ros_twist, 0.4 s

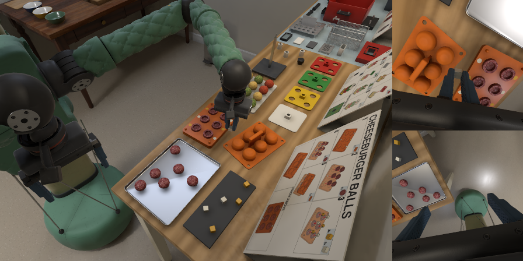R 636 78 1139, 0 0 -100, 0 -100 0, 110. L 637 553 950, 1 0 -100, -91 -41 -1, 14. Base. Camera 1010 108 1579, -52 41 -75, 65 76 -4

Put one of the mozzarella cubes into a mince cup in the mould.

right_twist: {linear: {x: 0.000, y: -0.001, z: 0.000}, angular: {x: 0.00, y: 0.00, z: 0.00}}
right_gripper: {position: 0.110}
left_twist: {linear: {x: -0.175, y: 0.125, z: -0.025}, angular: {x: 0.00, y: 0.00, z: -0.38}}
left_gripper: {position: 0.011}
cmd_vel: {linear: {x: 0.000, y: 0.000}, angular: {z: 0.000}}
